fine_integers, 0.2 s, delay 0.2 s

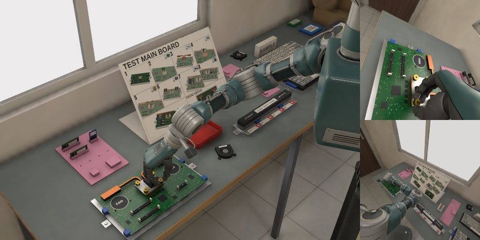R 511 112 851, -6 -4 -100, 86 51 -8, 7, tips 12 34 124, 23 56 124, 6 56 124, -10 42 57, -22 41 51. Base. Camera 189 949 1802, 23 -75 -63, -96 -29 0
51090,11170,85102,-15388,-26972,1089,701,1235,3383,12360,2338,5577,12405,641,5590,12390,-989,4154,5693,-2170,4128,5149,0,0,0

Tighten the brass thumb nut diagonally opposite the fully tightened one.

51547,10916,86461,-8671,-29900,1387,1188,1232,3280,12364,2337,5893,12397,636,5942,12395,-944,4116,5700,-2107,4051,5206,-1,-1,0
